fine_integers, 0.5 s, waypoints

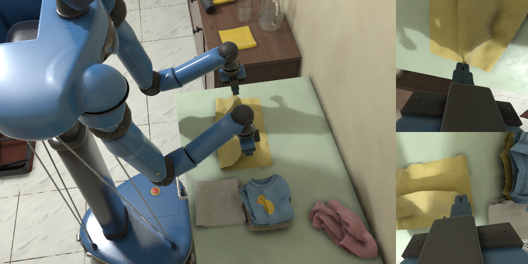R 493 -77 880, 14 0 -99, -6 -100 -1, 2. L 499 222 880, 14 0 -99, -99 6 -14, 2. Base. Camera 258 -890 2172, 4 58 -81, 99 -13 -5
49255,-7742,87966,-31279,892,-2265,167,49864,22249,88029,-20843,22039,-1512,197,0,0,0

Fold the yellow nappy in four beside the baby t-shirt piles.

54104,-8062,85024,-31378,1055,-1028,0,54701,21905,85050,-21104,22556,-793,0,-13,-18,-2
